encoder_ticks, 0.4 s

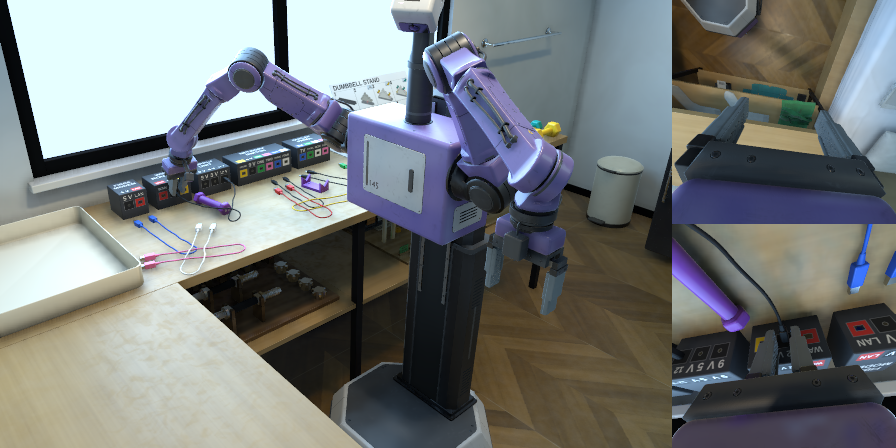R joints 135 28 -49 90 13 -26 43, 348 -722 67, 0 -40 -91, 100 -1 0, 21. L joints 159 -15 -59 114 52 -82 -43, 330 485 278, 0 0 -100, 0 100 0, 94. Torso joints 683. Base. Camera 1080 901 801, -58 -68 -45, -76 65 0
3588,2366,1493,3074,2195,1748,2533,21,3852,1876,1379,3347,2634,1112,1557,94,683,0,0,2048

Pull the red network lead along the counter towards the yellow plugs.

3730,2297,1522,3217,2142,1752,2418,21,3852,1875,1380,3347,2635,1112,1558,94,683,0,0,2048
